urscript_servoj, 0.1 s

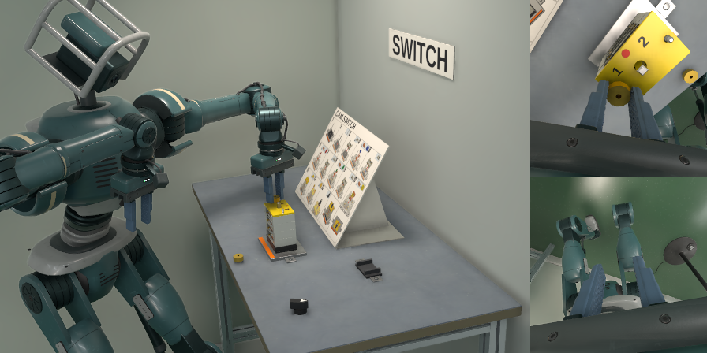R joints 111 41 -90 128 -59 92 -92, 276 -120 1023, -17 -1 -99, 0 -100 1, 33. L joints 83 78 -79 130 91 -94 -141, 333 303 932, 1 0 -100, -23 -97 0, 25. Torso joints 350. Base. Camera 1269 -997 1586, -56 75 -35, 82 57 -7
servoj([1.9437, 0.7162, -1.5687, 2.2392, -1.0265, 1.6025, -1.6105]) # right
rq_move(178) # right
servoj([1.4495, 1.3639, -1.3816, 2.2755, 1.5960, -1.6331, -2.4599]) # left
rq_move(197) # left
set_torso([0.350])
set_base([0.000, 0.000, 0.0000])

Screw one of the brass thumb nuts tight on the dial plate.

servoj([1.4488, 1.3565, -1.3805, 2.2749, 1.5928, -1.6424, -2.5144]) # left
rq_move(254) # left
set_base([0.000, 0.000, 0.0002])
